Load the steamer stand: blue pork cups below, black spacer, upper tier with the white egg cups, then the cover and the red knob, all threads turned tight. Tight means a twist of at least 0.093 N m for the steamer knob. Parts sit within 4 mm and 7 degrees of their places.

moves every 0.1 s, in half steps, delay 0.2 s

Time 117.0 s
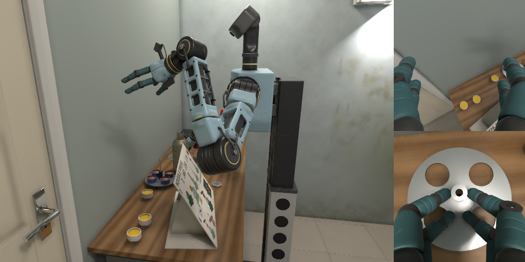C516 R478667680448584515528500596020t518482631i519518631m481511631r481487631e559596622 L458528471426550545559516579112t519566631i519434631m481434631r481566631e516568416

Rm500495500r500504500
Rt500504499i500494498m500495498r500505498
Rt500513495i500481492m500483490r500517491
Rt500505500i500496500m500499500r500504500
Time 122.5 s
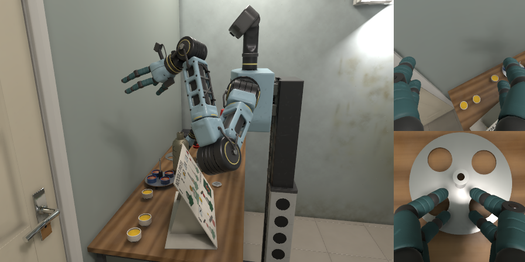C516 R478666681456589509519500598028t519478631i519522631m481522631r481478631e554593627 L458528471426550545559516579112t519566631i519434631m481434631r481566631e516568416

R484502508497486486500
R482500508498490488500
R482500506
R488498504500496496500
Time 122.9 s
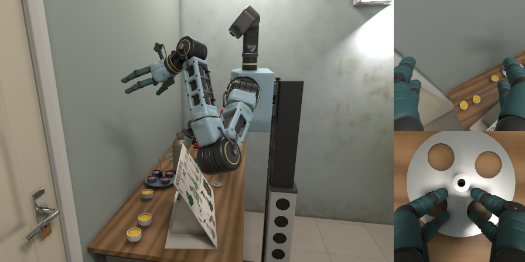C516 R475667682463593504510500600029t519478631i519522631m481523631r481477631e546589630 L458528471426550545559516579112t519566631i519434631m481434631r481566631e516568416

R492498503
hold
hold
hold
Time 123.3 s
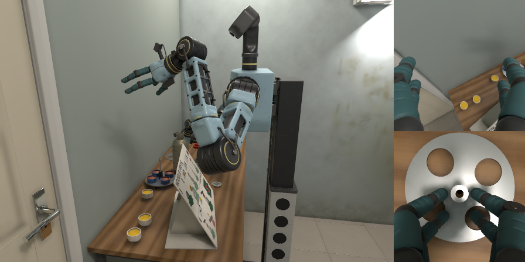C516 R473667683466594502507500600029t519478631i519523631m481523631r481477631e542586631 L457528471426550545559516579112t519566631i519434631m481434631r481566631e516568416

hold
hold
hold
R503496499
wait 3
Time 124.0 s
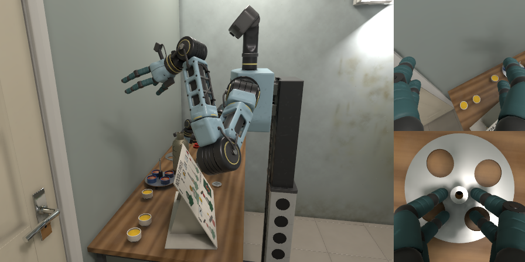C516 R473667683466594502507500600029t519478631i519523631m481523631r481477631e541586631 L458528471426550545559516579112t519566631i519434631m481434631r481566631e516568416

Rt500505500i500495500m500494500r500506500
hold
Rt500505500i500495500m500494500r500506500
Rt500505500i500495500m500494500r500506500
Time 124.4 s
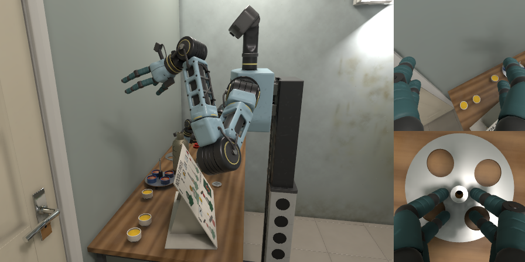C516 R473667683466594502507500600022t519481631i519520631m481519631r481481631e542586631 L458528471426550545559516579112t519566631i519434631m481434631r481566631e516568416

Rt500505500i500495500m500494500r500506500
Rt500501500i500495500m500494500r500506500
Ri500500499m500494500r500506500
Ri500500499m500494499r500506499
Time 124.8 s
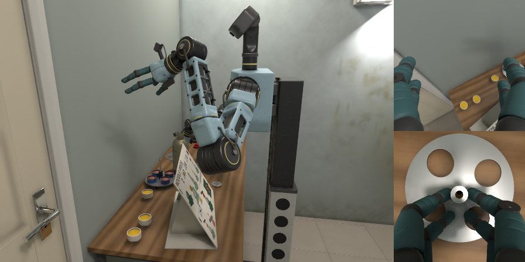C516 R473667683466594502507500600016t519484632i519516632m481513631r481487631e542586631 L458528471426550545559516579112t519566631i519434631m481434631r481566631e516568416

Rm500494499r500506499
Rt500502499i500497499m500498499r500502499
Rt500511496i500483494m500487493r500513493
Rt500519491i500472486m500476485r500524485
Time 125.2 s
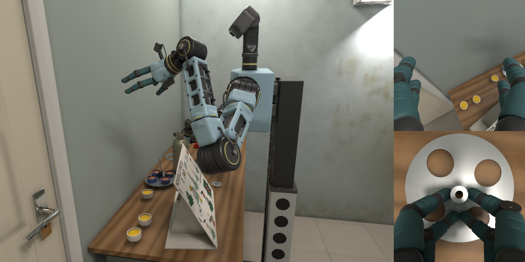C516 R473667683466594502507500600015t519485631i519516631m481506630r481494630e542586631 L458528471426550545559516579112t519566631i519434631m481434631r481566631e516568416

Rt500523488i500466480m500470479r500530479
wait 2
R501496498
R501494498
R501490498
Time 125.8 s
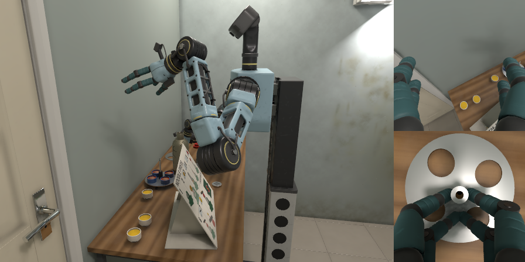C516 R473667683466594502507500600012t519486630i519515631m481505629r481495629e541586631 L458528471426550545559516579112t519566631i519434631m481434631r481566631e516568416

R503488499
R503484499
R503484499
R503486499
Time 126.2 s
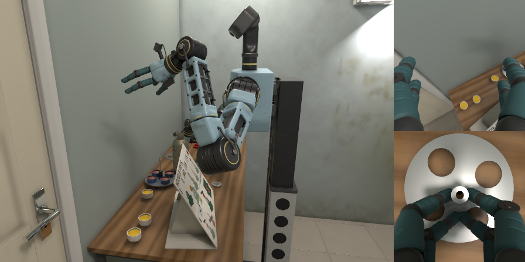C516 R473666683466594502507500600012t519487630i519515631m481505629r481495629e542587631 L457528472426550545559516579112t519566631i519434631m481434631r481566631e516568416

R503488499
hold
Rt500520490
hold
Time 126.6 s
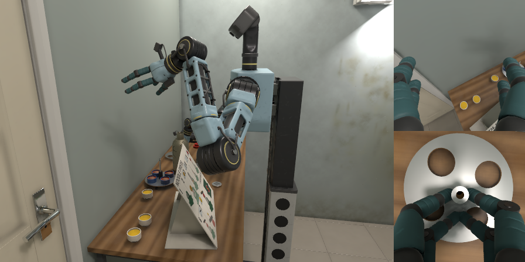C516 R473665683466594502507500600012t519487630i519515631m481505629r481495629e543587631 L458528472426550545559516579112t519566631i519434631m481434631r481566631e516568416

hold
R503494499
R503488499
R505472498
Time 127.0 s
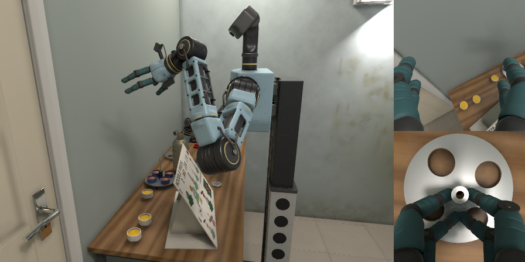C516 R473665683466594502507500600012t519486630i519515631m481505629r481495629e544587631 L458528472426550545559516579112t519566631i519434631m481434631r481566631e516568416

R511454494
R524428484500496500500
R539406473500494500500
R553386461500490500500
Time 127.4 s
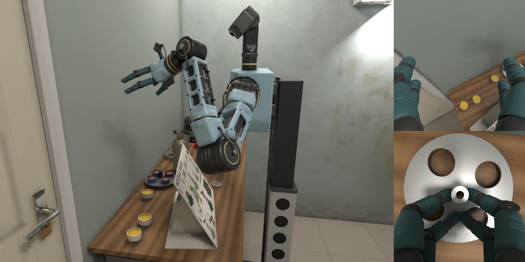C516 R474661683466594502507500600012t519486630i519515631m481505629r481495629e549588631 L457528472426550545559516579112t519566631i519434631m481434631r481566631e516568416

R562374455499490502500
R565370449499488502500
R564368446500488500500
R561368443500486500500
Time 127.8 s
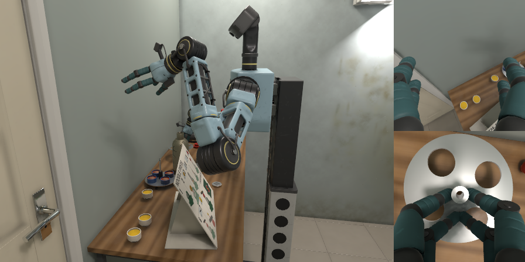C516 R482643677465594501503500600012t519486630i519515631m481505629r481495629e565590631 L458528472426550545559516579112t519566631i519434631m481434631r481566631e516568416

R557368441498484499500
R549370436498484499500
R538372429498482499500
R514378421498480499500e506478522
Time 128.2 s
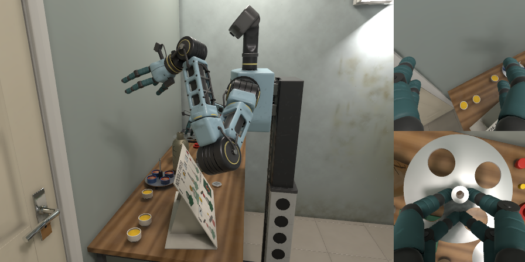C516 R490625669465594500497499600012t519486630i519515631m481505629r481495629e574589631 L458528472426550545559516579112t519566631i519434631m481434631r481566631e516568416

R485388411498480499500e493462543
R452408402498480499500i500466479e476444562
R429432394498482499500e459436567
R417452387498484499500
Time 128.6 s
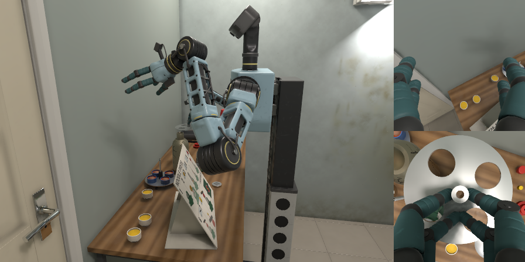C516 R492603655466594496485499599012t519486630i519515631m481505629r481495629e576583637 L458528471426550545559516579112t519566631i519434631m481434631r481566631e516568416

R414464384497488501500
R417474378499492502500
R421484374
R429500370
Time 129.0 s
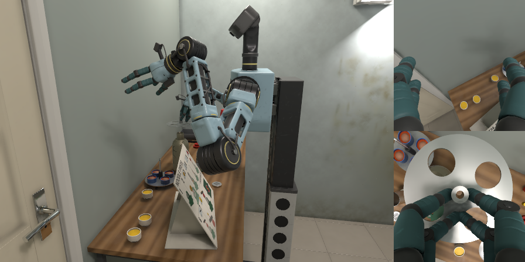C516 R481597640467594493477499597012t519486630i519515631m481505629r481495629e568577644 L457528472426550545559516579112t519566631i519434631m481434631r481566631e516568416

R434518368497502503500
R442540369497504503500
R449558374497508503500
R456578382498512504500
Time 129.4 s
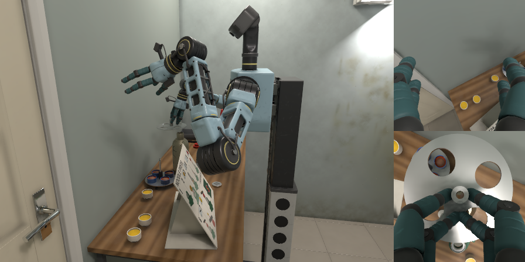C516 R467597617468594493477499597012t519486630i519515631m481505629r481495629e549579640 L457528471426550545559516579112t519566631i519434631m481434631r481566631e516568416

R464592389498514504500
R471604399499516502500
R477606410499516502500
R483598426499514502500
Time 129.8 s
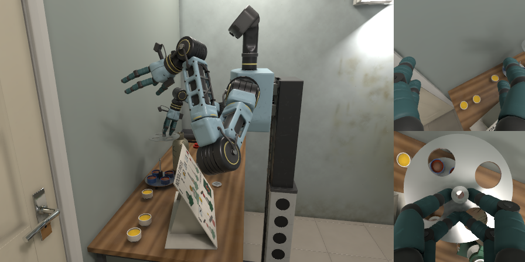C516 R460610599467594495483500599012t519486630i519515631m481505629r481495629e542587630 L457528471426550545559516579112t519566631i519434631m481434631r481566631e516568416

R489580443499512502500
R495552465
hold
R500508494
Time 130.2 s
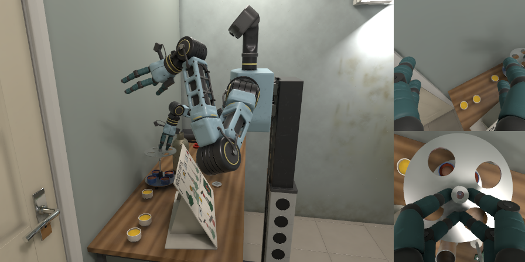C516 R457626587467594497491500600012t519486630i519515631m481505629r481495629e541592622 L457528471426550545559516579112t519566631i519434631m481434631r481566631e516568416

hold
hold
hold
hold
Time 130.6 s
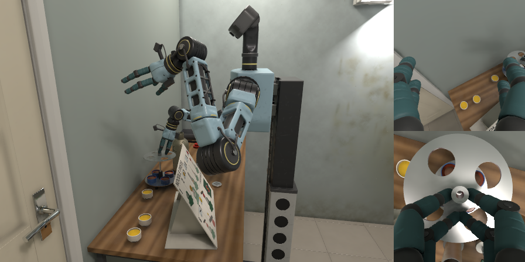C516 R456628586466594497492500600012t519486630i519515631m481505629r481495629e541593622 L457528471426550545559516579112t519566631i519434631m481434631r481566631e516568416

hold
R503496503
hold
hold
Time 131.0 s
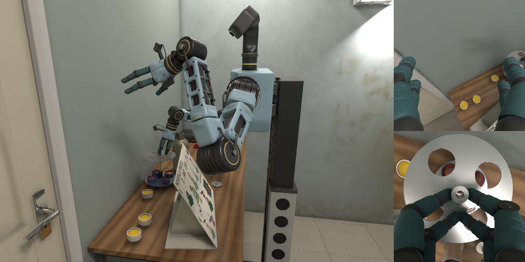C516 R456628586466594497492500600012t519486630i519515631m481505629r481495629e541593622 L457528471426550546559516579112t519566631i519434631m481434631r481566631e516568416

hold
Rt500519491i500466478
hold
hold
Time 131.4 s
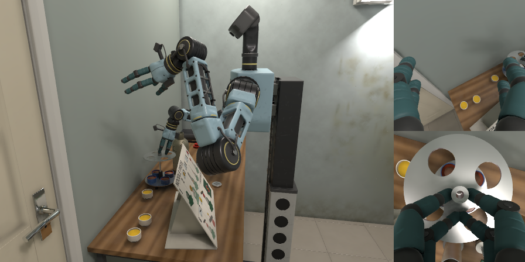C516 R456628586466594497492500600012t519486630i519515631m481505629r481495629e541593622 L457528471426550546559516579112t519566631i519434631m481434631r481566631e516568416

R502500501503500503500
R503502499
R503508499505498504500
R504512500
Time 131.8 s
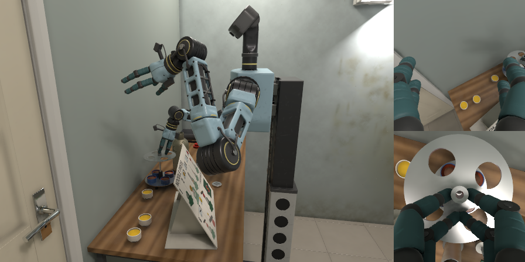C516 R456628586466594498492499600012t519486630i519514631m481505629r481495629e542593622 L457528471426550546559516579112t519566631i519434631m481434631r481566631e516568416

R504516502503498503500
R504520502
R502522501
R502526501
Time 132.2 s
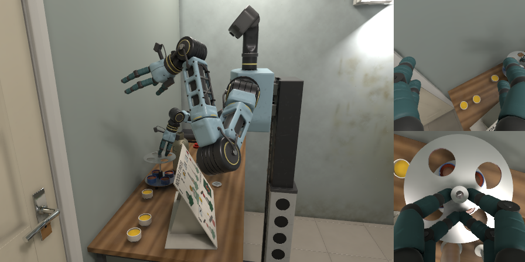C516 R456631586464593500491497600012t519486630i519514631m481505629r481495629e543593622 L457528471426550546559516579112t519566631i519434631m481434631r481566631e516568416

R502540501
R504554502
R504566500
R502570501e508506492
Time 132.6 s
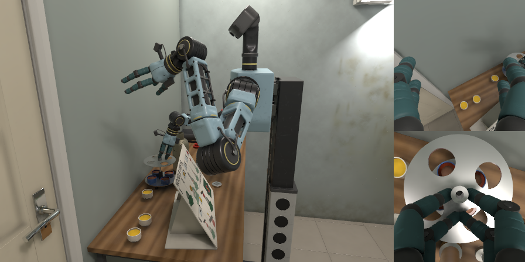C516 R456637586464593500491497600012t519486630i519514631m481505629r481495629e544594621 L457528471426550546559516579112t519566631i519434631m481434631r481566631e516568416

R502562501
R502548501
R504528502
hold
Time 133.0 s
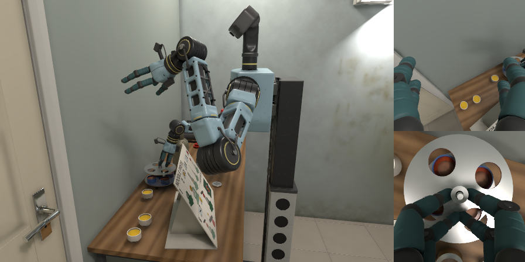C516 R456648586464593500491497600012t519486630i519514630m481505629r481495629e545595619 L457528471426550545559516579112t519566631i519434631m481434631r481566631e516568416

hold
R502498501
hold
hold
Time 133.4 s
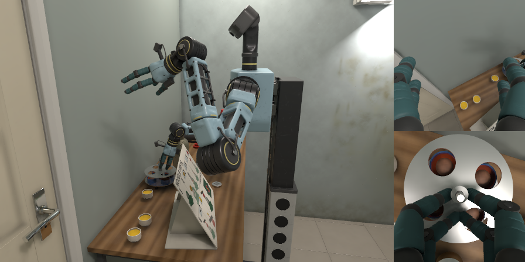C516 R456650586464593500491497600012t519486630i519514630m481505629r481495629e545596619 L457528471426550546559516579112t519566631i519434631m481434631r481566631e516568416

R502498501
R502500501500498500500t500515494i500473485m500478486r500522486
R502502501t500505498i500490496m500492496r500508496
Rt500499500i500501500m500501500r500499500
Rt500497500i500503500m500503500r500497500
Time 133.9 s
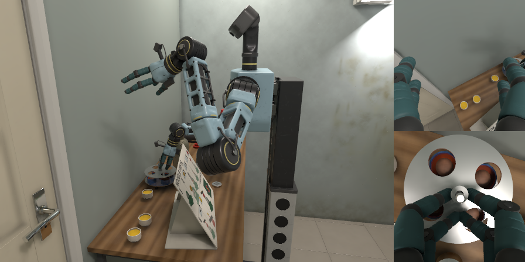C516 R456650586464593500490497599012t519486630i519514631m481505629r481495629e545596619 L457528471426550546559516579112t519566631i519434631m481434631r481566631e516568416

Rt500496500i500505500m500505500r500495500
Rt500488500i500511500m500516501r500484501
Rt500491500m500516501r500484501
Rt500496500i500505500
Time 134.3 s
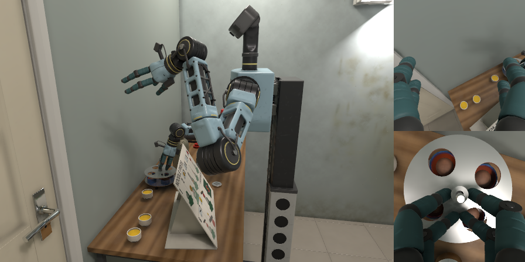C516 R456650586464593499490497599021t519482631i519519631m481509630r481491630e545596619 L458528471426550546559516579112t519566631i519434631m481434631r481566631e516568416

Rm500507500r500493500
hold
hold
R502476501
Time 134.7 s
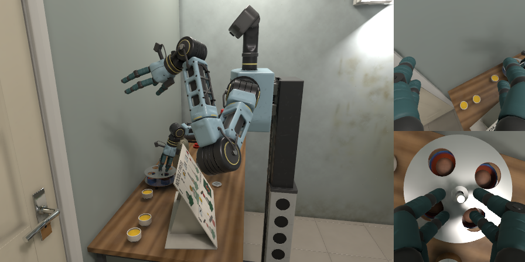C516 R456650586464593499490497599034t519475631i519526631m481524631r481476631e545596619 L457528471426550546559516579112t519566631i519434631m481434631r481566631e516568416

R498450499500498500500t500493500i500506500m500507500r500493500
R483418499498490504500t500483500i500516500m500517500r500483500
R465404496498482504500i500516500
R443410491497470507500t500489500
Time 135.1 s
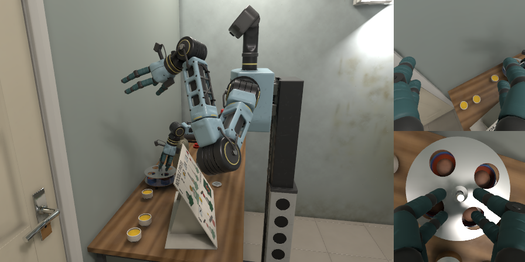C516 R456646586464593499489497599040t519472631i519528631m481528631r481472631e544595620 L457528471426550546559516579112t519566631i519434631m481434631r481566631e516568416

R432428482497462507500
R435454468497460507500
R447476450498460506500
R472504427497460503500e456492475
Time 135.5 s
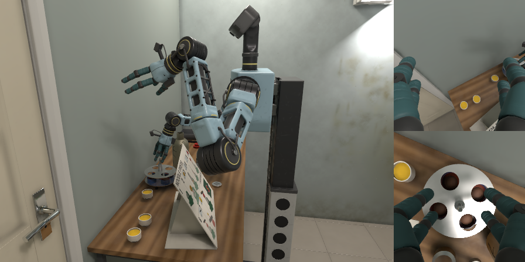C516 R447633584462592492473497596067t519458631i519541631m481541631r481459631e536591620 L457528471426550545559516579112t519566631i519434631m481434631r481566631e516568416

R492526410497458501500
R503542406497458501500
R506552407496456500500
R502558412496454500500
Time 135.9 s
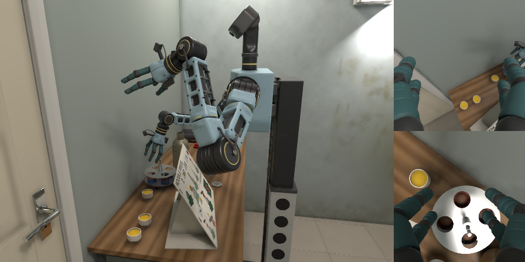C516 R442634572464591482452498588068t519458631i519542631m481541631r481459631e530591615 L457528471426550545559516579112t519566631i519434631m481434631r481566631e516568416

R497562414497452501500
R492564414497454501500
R490562416497456501500
R492556425497462501500
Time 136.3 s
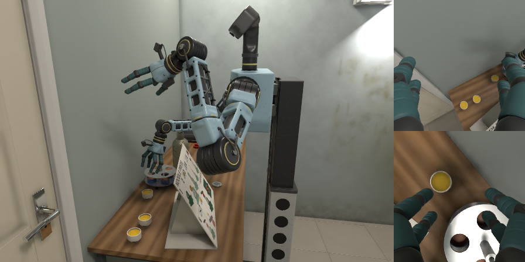C516 R441643557470591472431499573068t519458631i519542631m481541631r481459631e525591607 L458528471426550545559516579112t519566631i519434631m481434631r481566631e516568416

R493546439497470501500
R497528460499480502500
hold
R502502494
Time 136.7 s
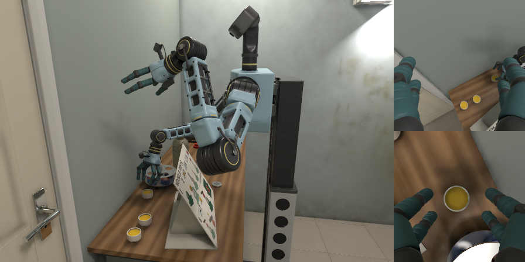C516 R440652545476591466418500557068t519458631i519542631m481541631r481459631e520590598 L457528471426550545559516579112t519566631i519434631m481434631r481566631e516568416

hold
hold
hold
R497514497
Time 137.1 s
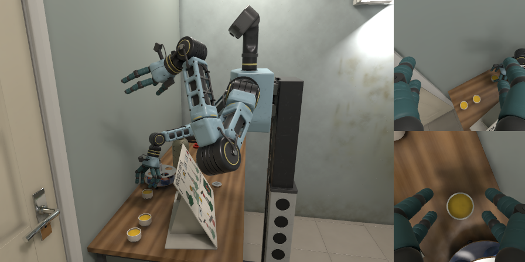C516 R440653544477591465416500555068t519458631i519542631m481541631r481459631e520590598 L458528471426550545559516579112t519566631i519434631m481434631r481566631e516568416

R492530492
R491544490498500499500
R493550491
R498544495
